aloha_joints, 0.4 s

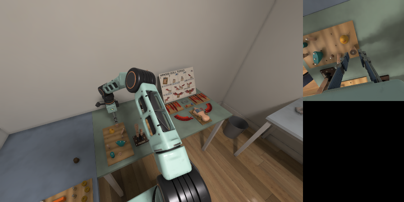R joints 6 61 31 71 -33 56 -60, 636 115 96, 1 -1 -100, 100 0 1, 37. Torso joints 360. Base. Camera -3 100 766, 70 -32 -64, -41 -91 0
[0.108, 1.058, 0.539, 1.248, -0.581, 0.985, -1.048, 0.27, 0.360, 0.000, 0.000, 0.000]

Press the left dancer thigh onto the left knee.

[0.092, 1.119, 0.514, 1.237, -0.599, 0.929, -1.038, 0.27, 0.360, 0.000, 0.000, 0.000]
